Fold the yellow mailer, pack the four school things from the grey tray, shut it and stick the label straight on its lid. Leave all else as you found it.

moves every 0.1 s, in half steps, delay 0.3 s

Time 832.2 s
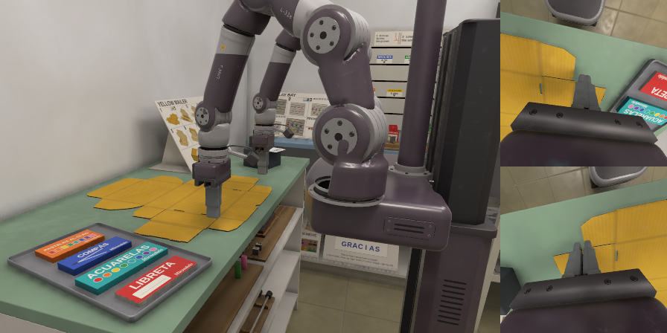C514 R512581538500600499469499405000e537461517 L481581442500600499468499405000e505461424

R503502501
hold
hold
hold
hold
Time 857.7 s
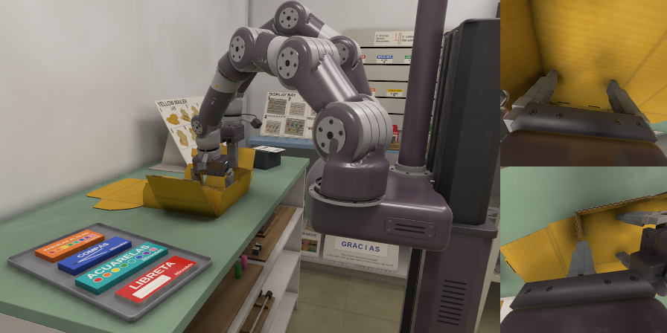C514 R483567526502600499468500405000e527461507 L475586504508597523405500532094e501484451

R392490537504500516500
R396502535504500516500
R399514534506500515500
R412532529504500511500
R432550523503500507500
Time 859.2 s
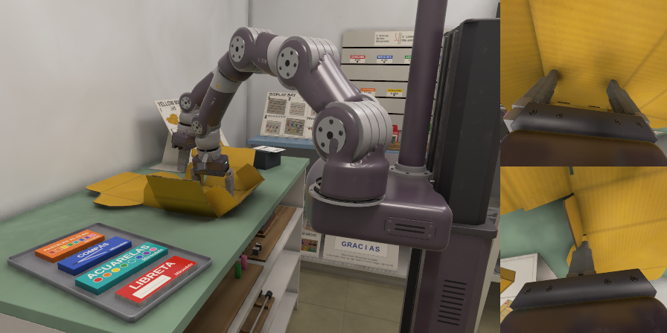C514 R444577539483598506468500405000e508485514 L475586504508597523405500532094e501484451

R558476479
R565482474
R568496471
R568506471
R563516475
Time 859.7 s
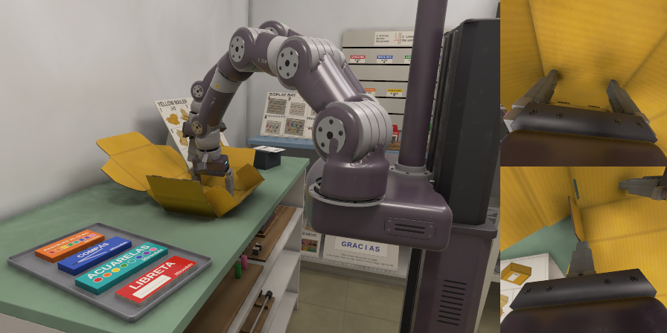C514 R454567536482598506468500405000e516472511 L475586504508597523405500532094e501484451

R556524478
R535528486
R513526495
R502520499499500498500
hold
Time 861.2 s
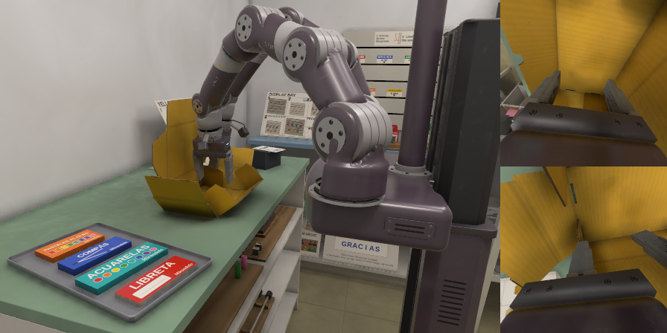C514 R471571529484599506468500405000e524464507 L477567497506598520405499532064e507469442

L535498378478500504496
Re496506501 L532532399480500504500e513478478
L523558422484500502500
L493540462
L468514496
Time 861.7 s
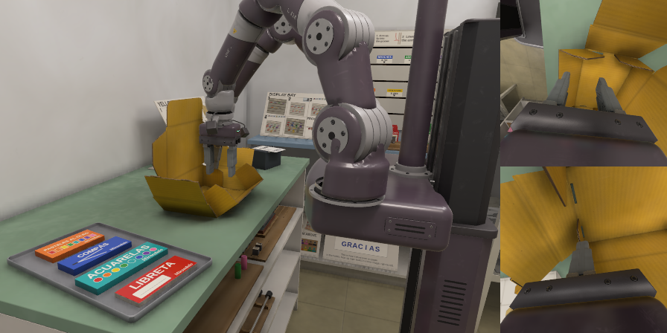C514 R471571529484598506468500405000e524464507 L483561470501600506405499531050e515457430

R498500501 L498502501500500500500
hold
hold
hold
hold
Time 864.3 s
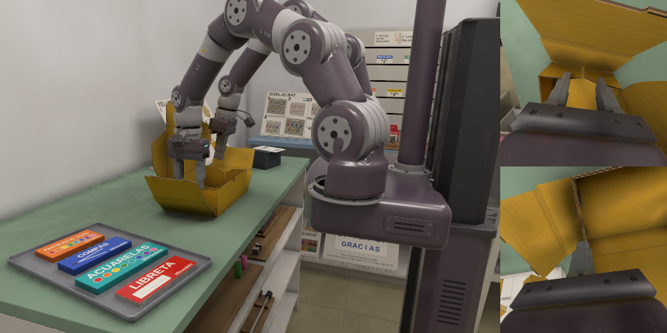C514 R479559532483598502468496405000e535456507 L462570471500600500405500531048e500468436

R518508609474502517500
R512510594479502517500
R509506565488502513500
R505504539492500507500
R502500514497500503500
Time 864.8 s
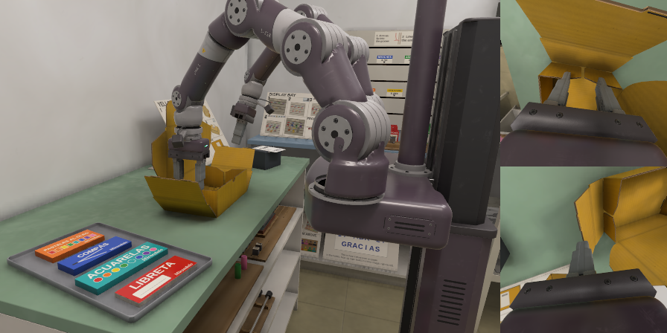C514 R488556555472594481470472409000e541459522 L462570472500600500405500531048e500468436

hold
hold
hold
R497532482
R491564463500502500500
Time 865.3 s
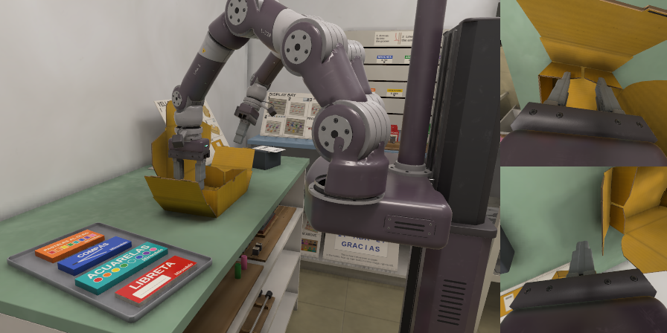C514 R489557563467591476471466411000e541464531 L462570472500600500405500531048e500468436

R484576444
R479568433
R478524423
R477476421500500500520
R479462427
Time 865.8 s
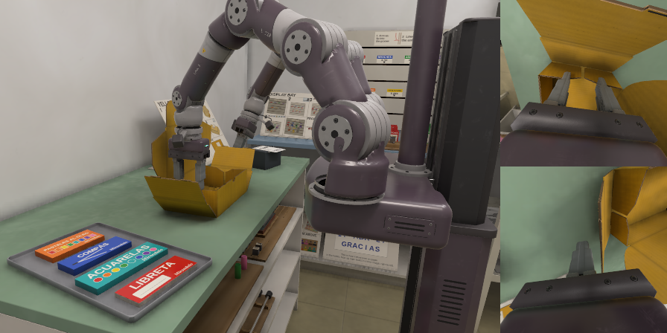C514 R486572552467591476471466411000e536469529 L462570472500600500405500531048e500468436

R481474437500500500525
R485490452
R488502466
R492508475
R495510476
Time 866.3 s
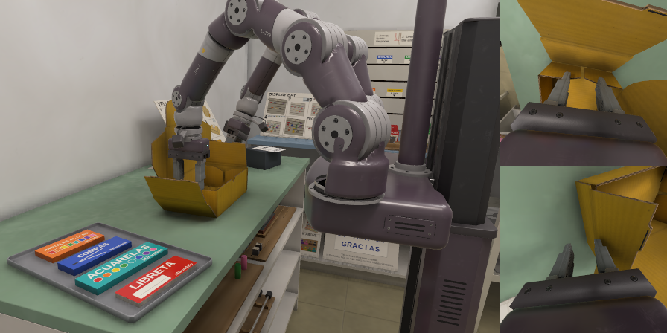C514 R480567535467591477470467411040e535462518 L462570472500600500405500531048e500468436

R495512476502498495500
R494516474506496489500
R494524474511496485500
R496530478515498483500
R500532485520500492500
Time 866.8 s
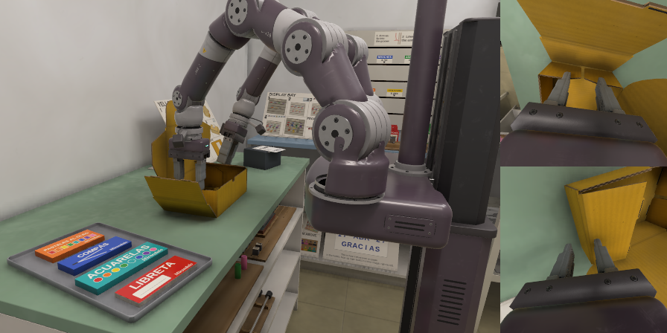C514 R479569530470593479470470409040e533462516 L462570472500600500405500531048e500468436

R502532488527502502500
R491536493529502514500
R478538498529502523500
R478532504528504526500
R483524507526502526494
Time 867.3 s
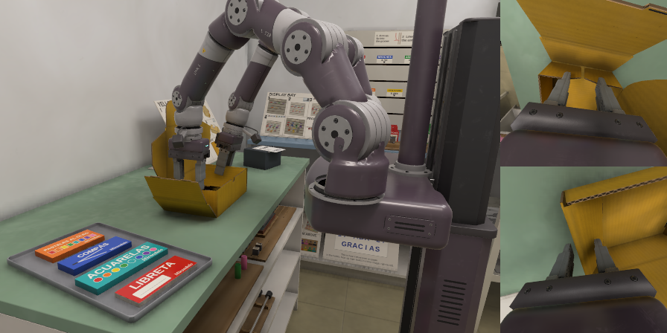C514 R477578526472596498469489406041e528464510 L462570472500600501405500531048e500468436

R491516510517500521500
R502508514508500510461
R504502516
hold
hold
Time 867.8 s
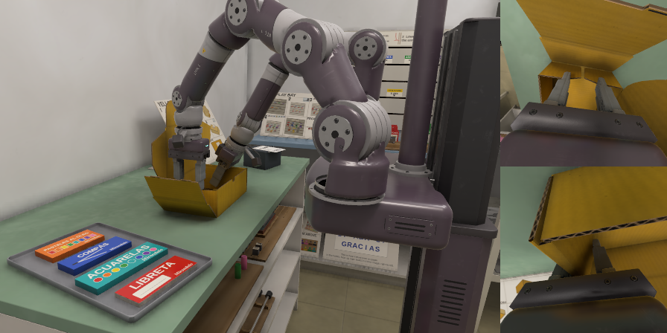C514 R474583528455588514469499405025e538477503 L462570472500600501405500531049e500468436

hold
R501506502499502498497
R502514499499500498500
R502522499
R502526499500500500507
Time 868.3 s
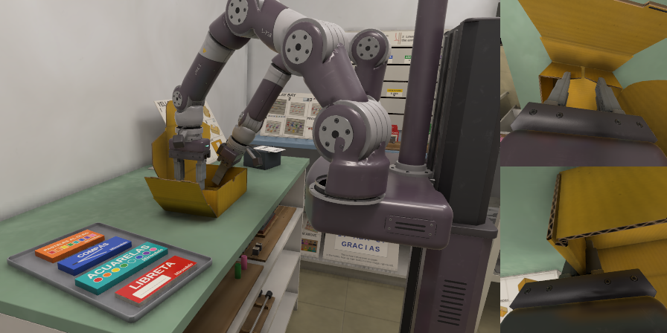C514 R474583529455588515469500405014e538477503 L462570471500600500405500531048e500468436

R503526501
R500522500
R500522500
R500520500501500502500
R498518501501500502510
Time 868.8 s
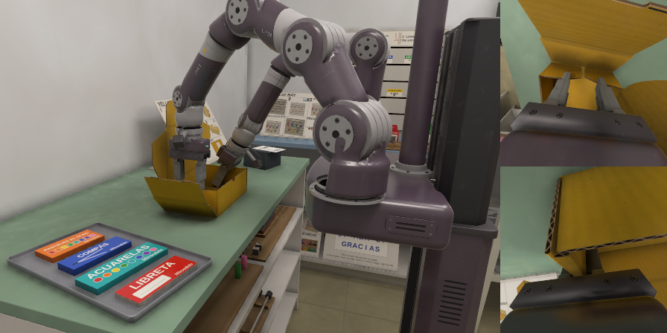C514 R474585529456588514470500405014e538479503 L462570471500600501405500531048e500468436

R498518501501500504505
hold
hold
hold
R499502503500500500500 L499500503500500500500
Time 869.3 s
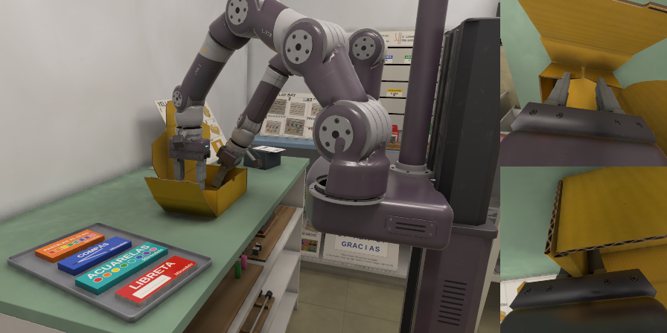C514 R474586529457589514469501405019e536478504 L462570471500600501405500531048e500468436

R495502504501498502500
hold
R482500509504498509500
hold
R496504500
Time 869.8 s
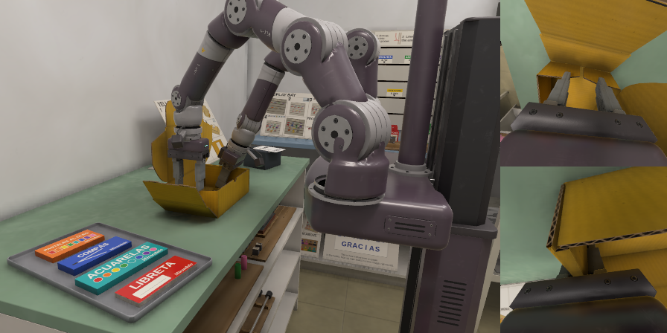C514 R478586528463592513468501405019e533475506 L462570471500600501405499531049e500467436

L501502497500500500495
R492504501501498508500 L509478494502488499500
R485504500503496512481 L519442488504468499488
R487504499503498512500 L517434484506442500500
L509458484508420499488
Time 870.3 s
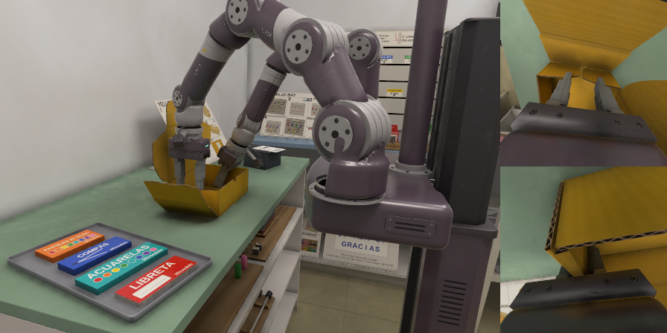C514 R475586530459590514469501405019e535477504 L463568471500600501404499528044e501466435

L500476485510406498500
L498482484510402498489
R496506500 L499482481510404498500
L499482481510404498491
R496506500502500506500 L491486471514408497500
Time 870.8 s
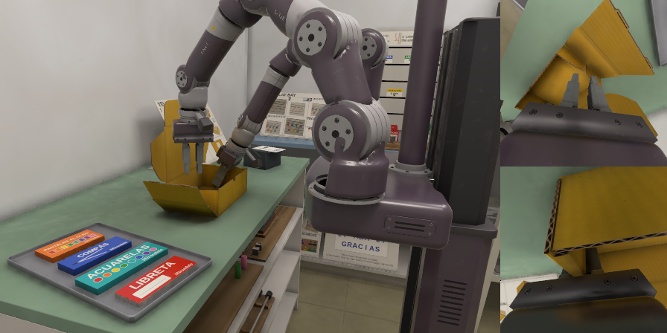C514 R474585530456589514470500405013e537479504 L465557467496600508411500455009e508457427

L479492453518418497500
L465498430525444497500
L454506413530474499500
L446512403530492501500
L446516403529498501500
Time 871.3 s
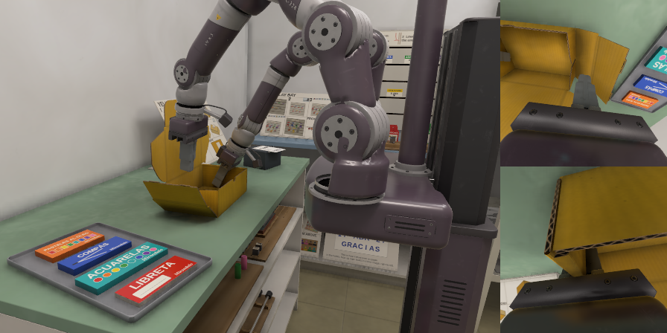C514 R474585530456589514470501405013e537479503 L460554456489598519467515407000e510453417

L463532440520500503500
L492558497
L515576542
L524580566498500501500
L529542579
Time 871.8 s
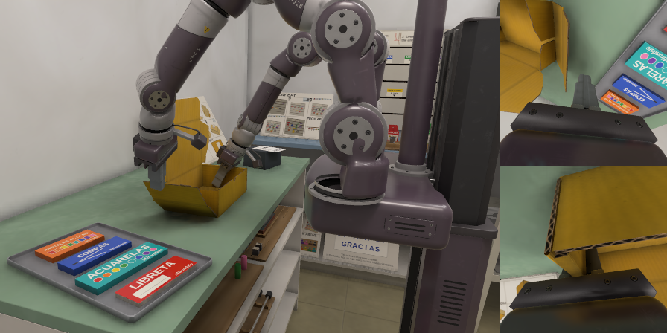C514 R474585529456588515470501405013e538479503 L450562439488591540471535411000e502458406

L532482586500500500520
L529456583
L525466572501502502522
L519484557
L514498540502502499500
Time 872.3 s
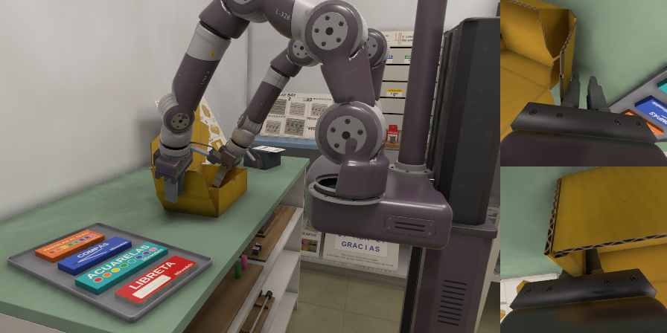C514 R474585530456588515470501405013e537479503 L457567458487591539472534410020e502461417

L509506529
L507510523
L508512520497502497500
L510514524490502496500
L510520524485504495500
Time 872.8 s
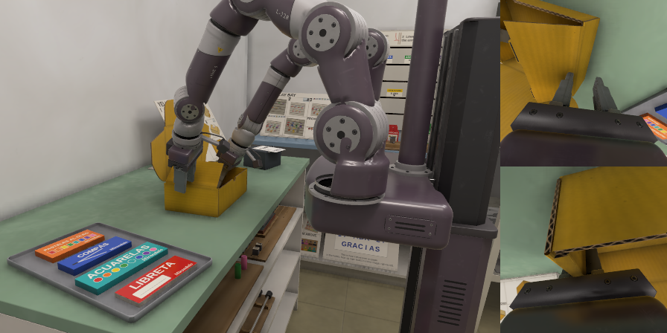C514 R474585530456588515470501405013e538479503 L459567468487591539471534411039e504461422

L509530522481504495500
L510534513478502500500
L511532506477500512500
L504532505481498523500
L492532507490498528500
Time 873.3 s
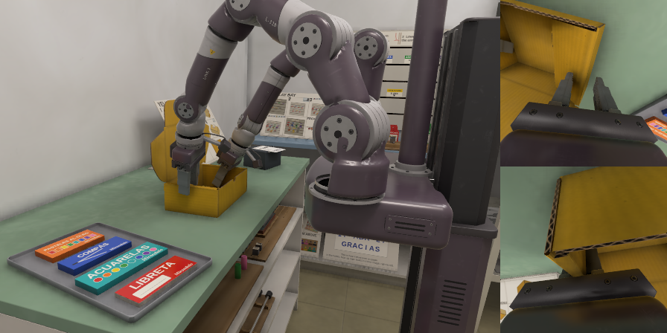C514 R474585530456588515470501405013e538479503 L461572473491596525470522407040e501463431

L487532512496498527500
L487530512497498529500
L486528508497500531500
L485520500499500529494
L486510486
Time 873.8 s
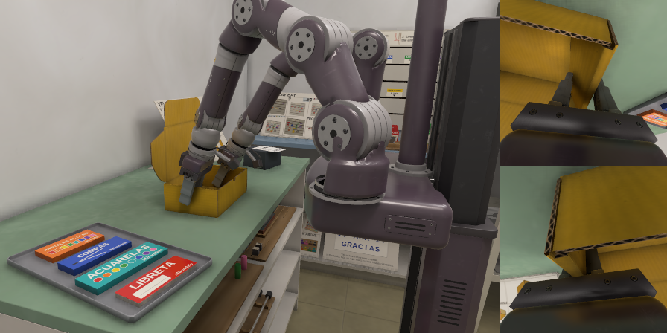C514 R474585530456588515470501405013e538479503 L460580476467593515469505405040e505470438

L491504484500500504466
L496502489
hold
hold
hold
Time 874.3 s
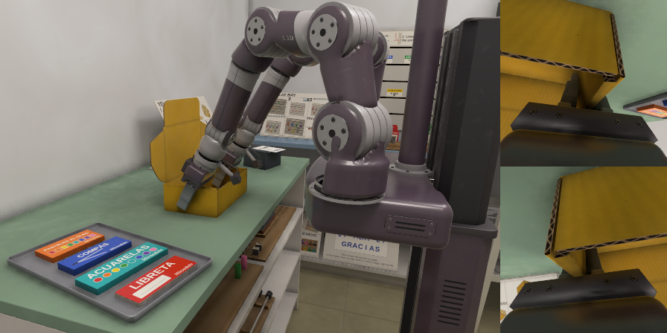C514 R474585529456588515470500405013e537479503 L457582474456588516469502405018e510477434

hold
L498514501500500500497
L497522499
L497526499
L497524499
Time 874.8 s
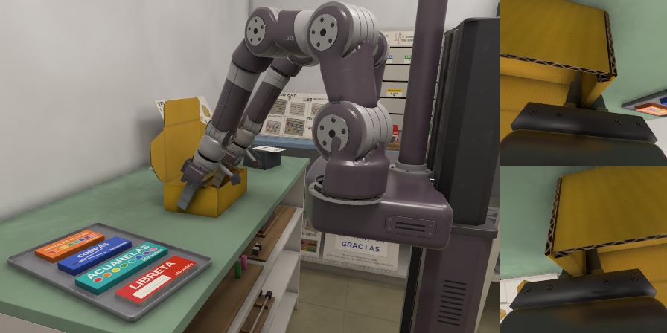C514 R474585529456588515470501405013e537479503 L457583473455588514469500405014e510477434

L497524499
L497522499500500500507
hold
L496520500501500502510
L496520500501500502505
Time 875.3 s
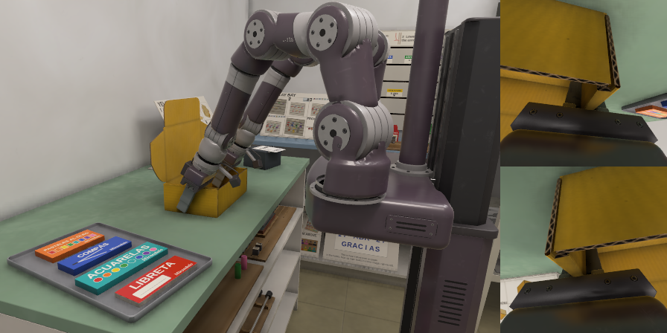C514 R474585529455588515469501405013e538479503 L457584473456589514469500405014e509478435

hold
hold
L493518499500500506500
L492518497497500508500
L493520494490500508500
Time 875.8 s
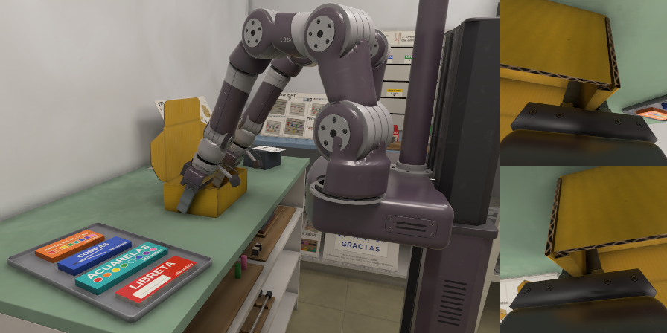C514 R474585529455588515469501405013e538479503 L457585473458590515469501405019e508478435

L493522492489500509500
L491524493490500508500
L491524495493500509500
L492522497497500508500
hold
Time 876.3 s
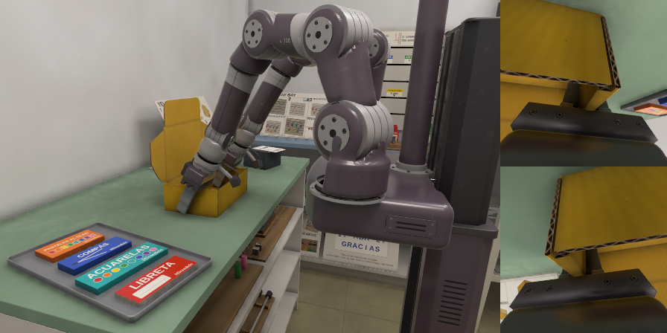C514 R474585529455588515469501405013e538479503 L457585472456590508469494405019e508478437

hold
R492502501501498504517 L494508502509500505497
R489494500 L496494506516500502500
R494476500499498498500 L496492506512500504500
R502458499496500491500 L494494502506500504497
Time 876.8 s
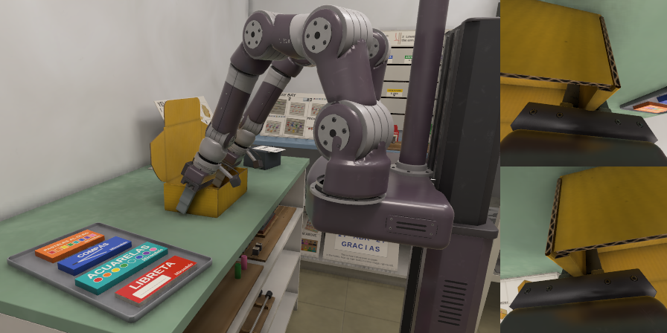C514 R474585529455588515469501405016e538479503 L457585472456590508469494405019e508478437

R509450496495500487500
R513450495496500484500 L498498501501500502497
R510450492493500483506 L494498496
R500450489493500483500e483450500 L479498485
R493446488494500481500 L465498473
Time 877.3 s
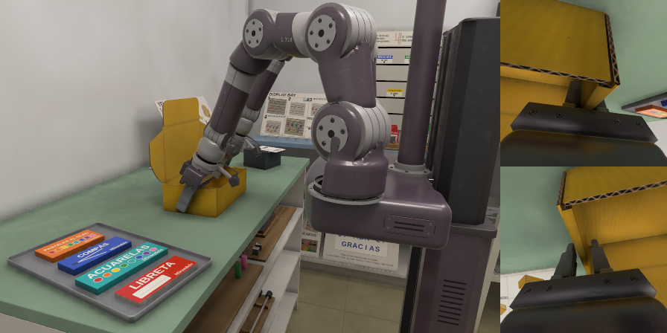C514 R475576529462591512470500405030e533468505 L456584473456589514469500405014e509478434

R490442491496500480514 L463498467
R465440488494502481500 L450496462
R431440483493502481500 L436496454501502502500
R435456483494502485500 L427500447
R470480490 L426500446
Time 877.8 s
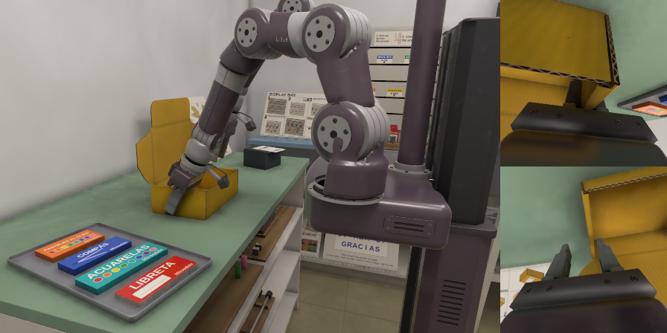C514 R471560526478597507470500405050e529455504 L447584466456589514469500405014e503478431

L426496446
L427496447
L445498460
L475500482
L495500498501500502500
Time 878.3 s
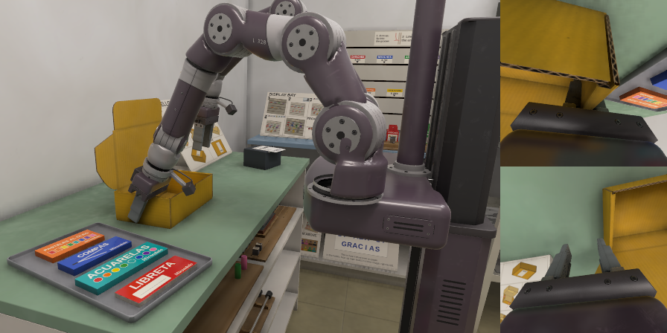C514 R462554524485599505469500405050e525457503 L428584453456589515468500405014e492477426

R502498499
hold
L500500500
L500500500501500502514
hold
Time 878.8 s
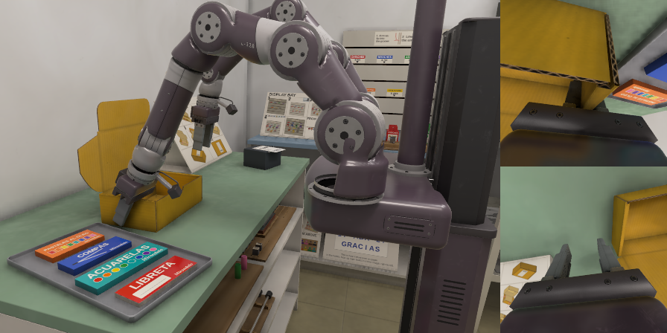C514 R462554524485599505469500405050e525457503 L423584450456589515468500405014e486477423

L500500500500500500509
L501492502501500497500
L504482500500500496500
L506472498498500494500
L509472496495500493500
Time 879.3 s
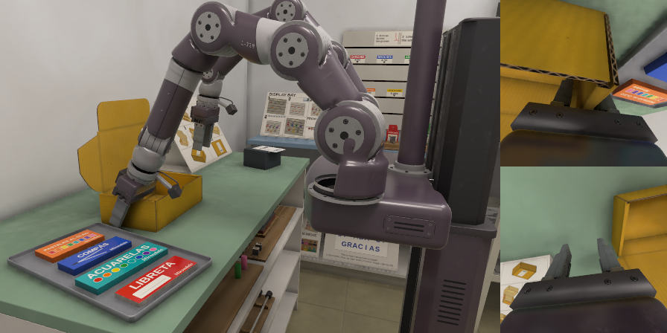C514 R462554524485599505469500405050e525457503 L423583450457589515468500405037e485476424

L512474497496500491500
L511474500498500490500
L512472502499500492500
L511472500497500493500
L513466495496506489511
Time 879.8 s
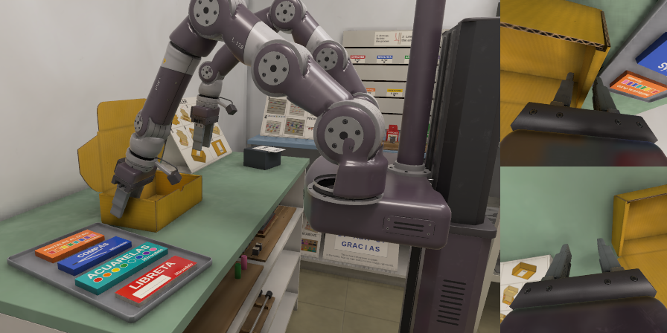C514 R462554524485599505469500405050e525457503 L425577449462592512469500405037e485470424

L523444476489526483500
L533430454483550479513
L532454435482574481500
L526482420482590488507
L521498414484596491500
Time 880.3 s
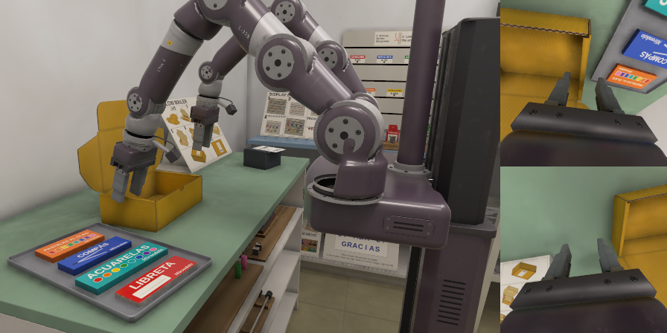C514 R462554524485599505469500405050e525457503 L430566446475596510456498410055e490464421

L523500413484598493507
L523500413483598494500
L522502411483598496507
L523514407483596496500
L523528407485586495500
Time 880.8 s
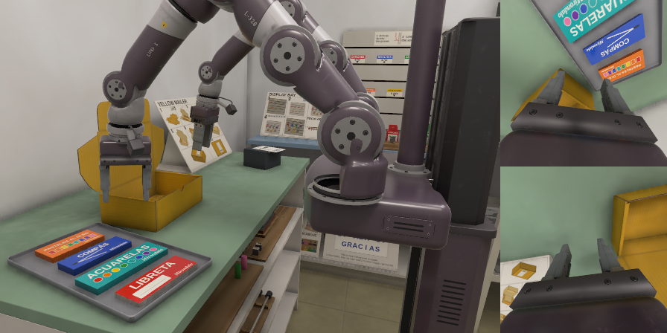C514 R462554524485599505469500405050e525457503 L437562422494600508401495486069e491459407

L520548421490556496500
L517562439495524498500
L510550461496508501500
L508530477496504501500
L506512489
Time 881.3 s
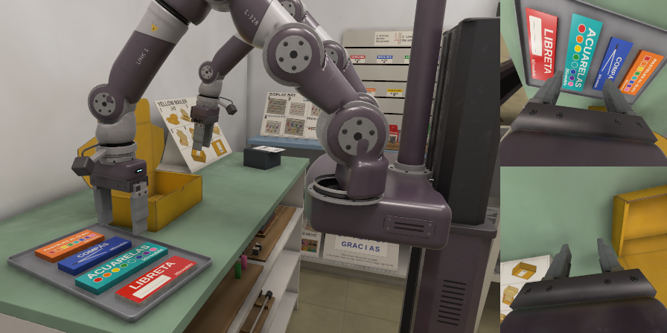C514 R462554524485599505469500405050e525457503 L442570403501600501411500546076e489460400

hold
L502498499500500500500
L502498499
hold
L502504499500500500497
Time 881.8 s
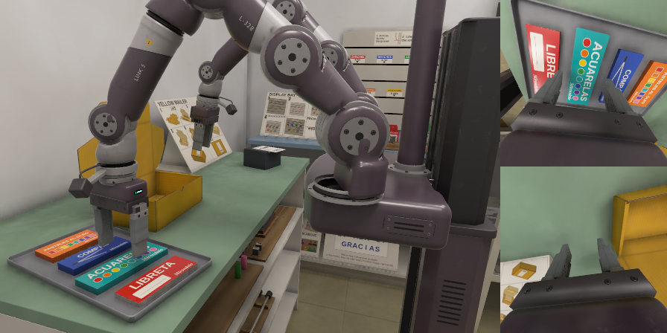C514 R462554524485599505469500405050e525457503 L443576398500600500412500548076e485464397

L503524501500502500500
L503544503
L503546503500502500500
L502534499
L502518499
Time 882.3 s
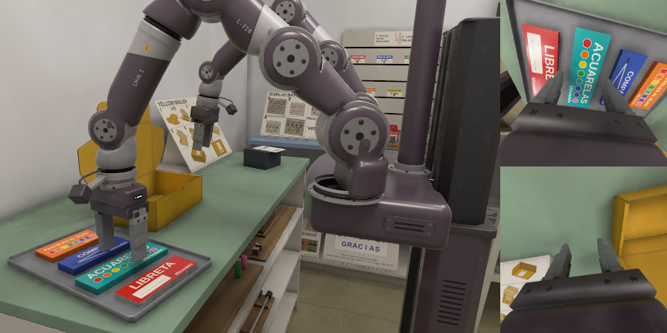C514 R462554524485599505469500405050e525457503 L443580398501600500413501549073e484465397

hold
L503498501
L503498501501500502473
hold
L502498499
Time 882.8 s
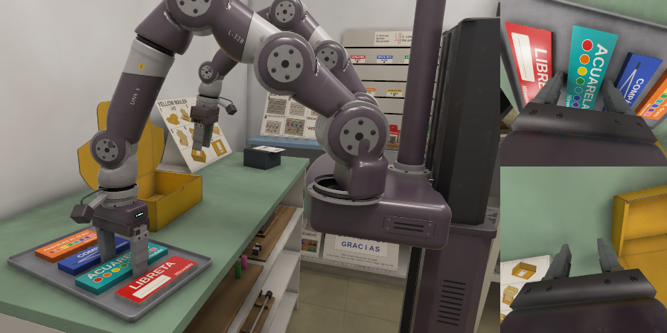C514 R462554524485599505469500405050e525457503 L443586398501600500413501549073e480470398

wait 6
L503498501
hold
hold
L501490502
L499450507
L498406516500498500500
L493394537499494498500
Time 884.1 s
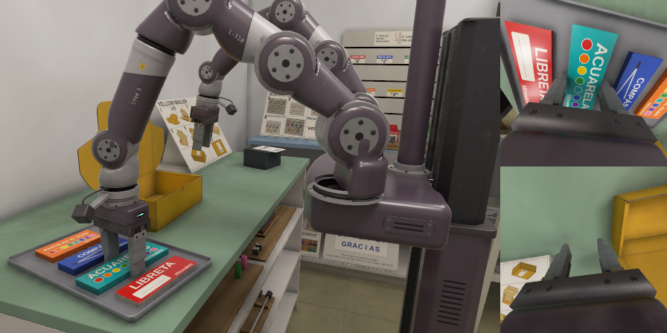C514 R462554524485599505469500405050e525457503 L443586398500600500413500549057e480470398

L485406560499492498500
L478436584500490500500
L475466603502488499500
L472486613502486499500
L472496613500486500500
